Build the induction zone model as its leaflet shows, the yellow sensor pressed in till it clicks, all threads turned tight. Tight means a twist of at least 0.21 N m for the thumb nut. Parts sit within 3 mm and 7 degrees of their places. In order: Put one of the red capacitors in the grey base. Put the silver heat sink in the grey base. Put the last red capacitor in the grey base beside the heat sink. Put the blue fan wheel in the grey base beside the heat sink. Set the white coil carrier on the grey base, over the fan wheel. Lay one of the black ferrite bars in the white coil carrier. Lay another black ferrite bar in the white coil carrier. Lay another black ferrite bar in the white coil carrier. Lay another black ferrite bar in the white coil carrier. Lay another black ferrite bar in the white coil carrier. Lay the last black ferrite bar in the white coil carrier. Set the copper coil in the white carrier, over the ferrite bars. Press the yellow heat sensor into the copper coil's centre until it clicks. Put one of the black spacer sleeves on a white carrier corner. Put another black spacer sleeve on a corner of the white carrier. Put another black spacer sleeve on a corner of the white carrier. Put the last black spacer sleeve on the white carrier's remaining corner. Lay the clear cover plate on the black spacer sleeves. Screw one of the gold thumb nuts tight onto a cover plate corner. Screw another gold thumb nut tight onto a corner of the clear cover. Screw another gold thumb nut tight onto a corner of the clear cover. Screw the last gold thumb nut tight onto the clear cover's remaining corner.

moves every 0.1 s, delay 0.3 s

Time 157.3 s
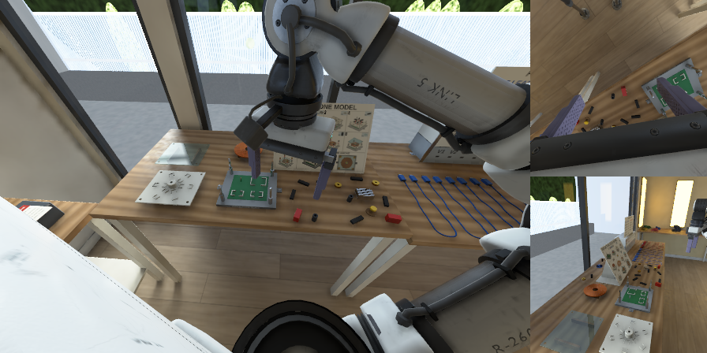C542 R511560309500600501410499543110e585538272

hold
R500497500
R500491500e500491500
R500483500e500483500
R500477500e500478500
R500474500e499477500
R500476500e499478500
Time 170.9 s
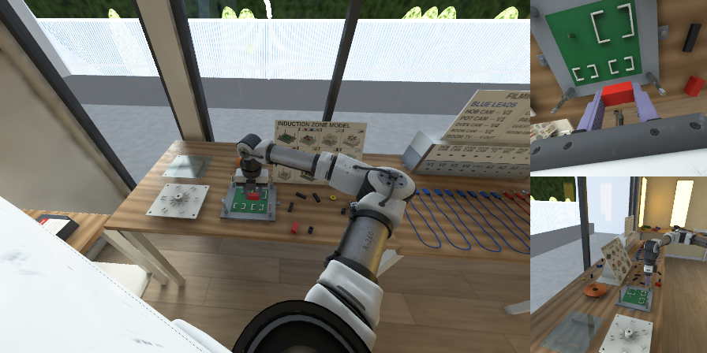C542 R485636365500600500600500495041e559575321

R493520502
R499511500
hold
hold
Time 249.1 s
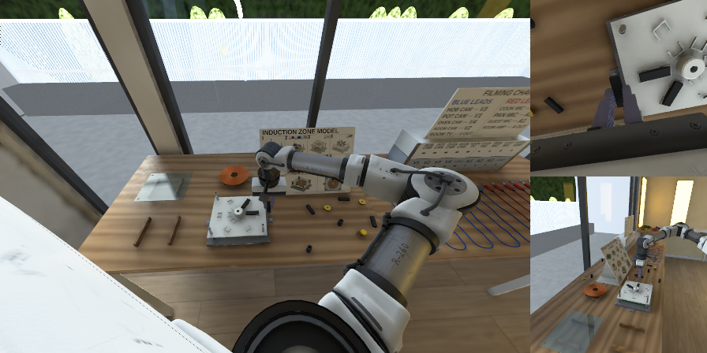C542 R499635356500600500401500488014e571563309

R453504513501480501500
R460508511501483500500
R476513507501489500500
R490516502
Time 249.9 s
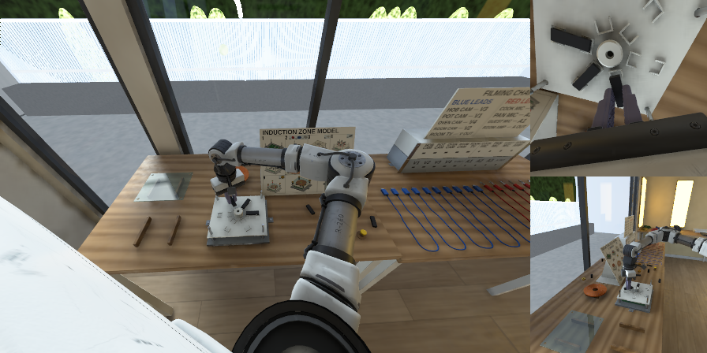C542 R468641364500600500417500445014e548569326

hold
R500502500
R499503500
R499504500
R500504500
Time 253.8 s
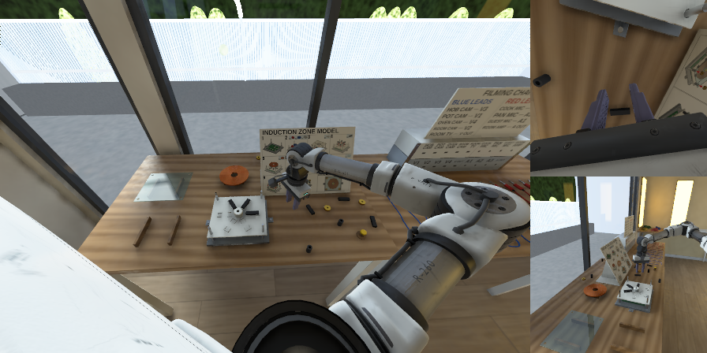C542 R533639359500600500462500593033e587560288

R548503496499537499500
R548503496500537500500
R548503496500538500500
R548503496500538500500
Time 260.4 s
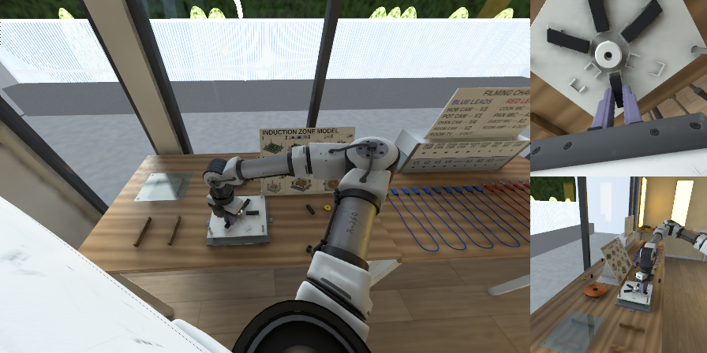C542 R469641341500600500590500456014e553558321

hold
R500501501
R499503501
R499504500
R500504500
R500504500
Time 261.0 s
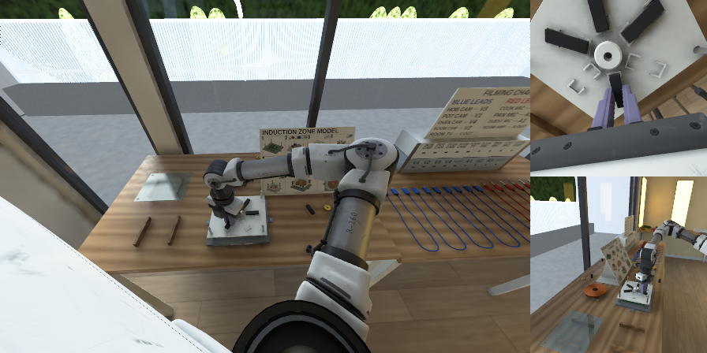C542 R469641341500600500590500456014e553559322

R500504500
R500504500
R500504499
R500500500
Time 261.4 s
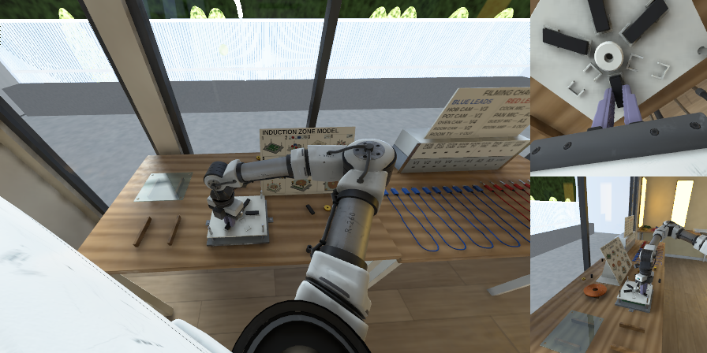C542 R469643341500600500590500456014e553559322

hold
hold
hold
hold
hold
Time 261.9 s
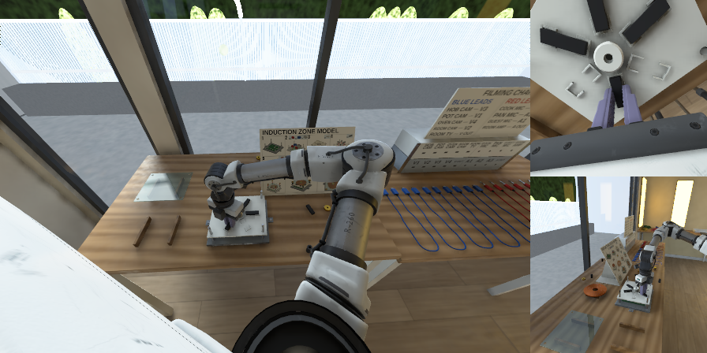C542 R469644341500600500590500456014e553560322

R500500500500500500510
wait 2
R500500500500501500500
hold
R500495500500500500500
R501488500500499500509
R509482502500497500500
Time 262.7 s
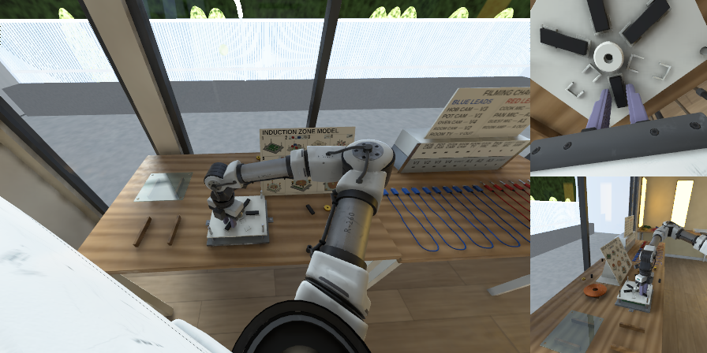C542 R469644341500600500589500455024e553560322

R521480506500494500500
R533485511500490500500
R543495515500486500500
R549502516499485500500
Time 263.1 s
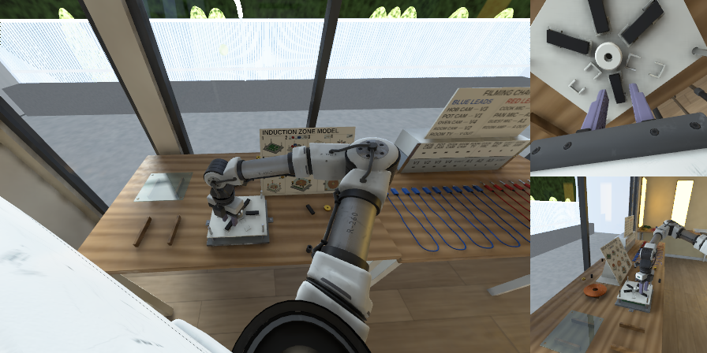C542 R472638342500600500591500458033e557556319

R550504516499485500500
R549503516500485500500
R549503516501484500500
R550503516500484500500
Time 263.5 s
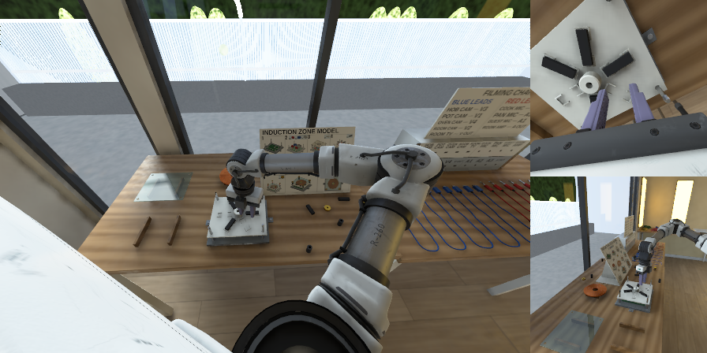C542 R490636348500600500597500477033e570558308

R550503516500484500500
R550503516500485500500
R550503516500485500500
R549503517500484500500
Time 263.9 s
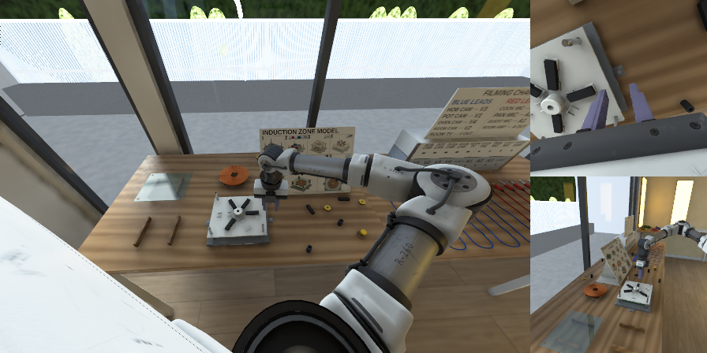C542 R512637355500600500600500500033e580560298

R549504517501484500500
R547504516501485500500
R543505514500486500500
R531508510500488500500
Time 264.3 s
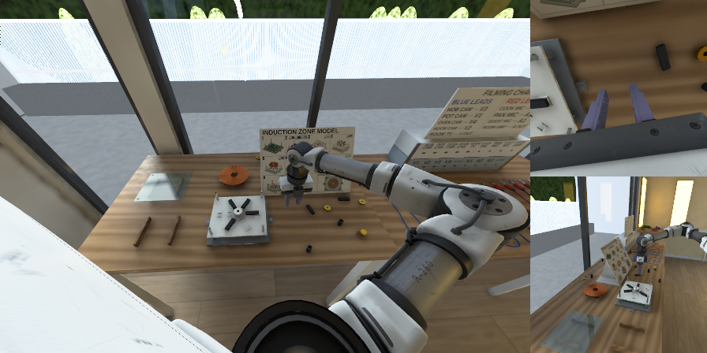C542 R533639362500600500597500523033e586564290

R517513505500491500500
R506512502500495499500
R501506501
R500501501501499500500
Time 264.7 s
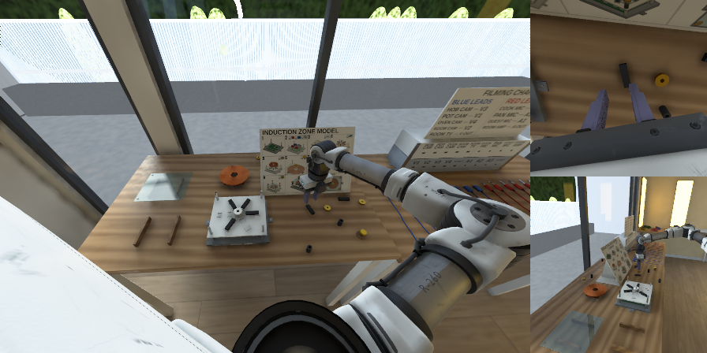C542 R549642367499600500591501541033e588567288

hold
R500500500500500500500
R499503500500501500500
R500509499500502500500
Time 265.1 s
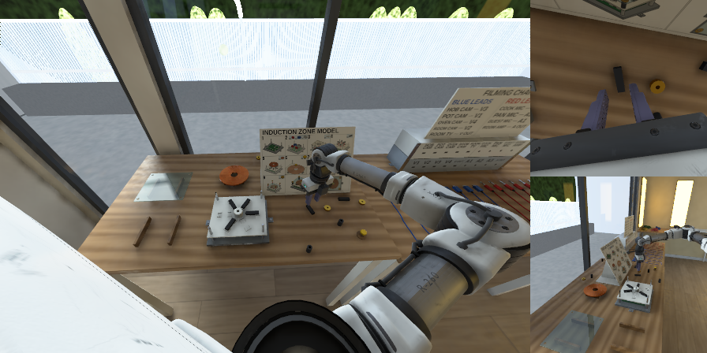C542 R550644368500600500590500544033e588568288

R501517499500503500500
R502524500500504500500
R501525500500504500500
R500520500500502500467
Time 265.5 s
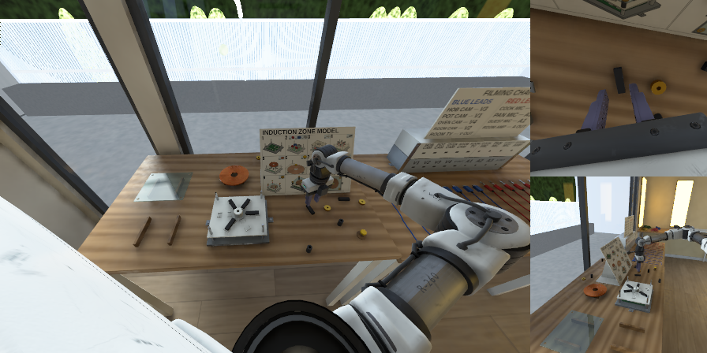C542 R550647367500600500591500542033e588570288

R500511500
R500505500
hold
hold
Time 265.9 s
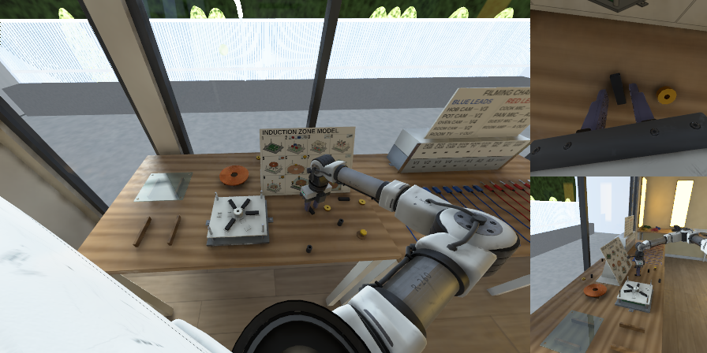C542 R550656367500600500592500539033e588574289

hold
hold
hold
R500491499
